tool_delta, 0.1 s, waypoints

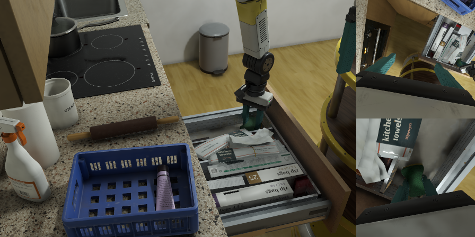R 222 843 1012, 0 100 0, -81 0 59, 36. L 302 349 517, 0 100 0, -36 0 93, 110. Camera 865, -3 62 78, 100 5 0

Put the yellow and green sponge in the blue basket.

R492494501500500535498 L500500500500500500500
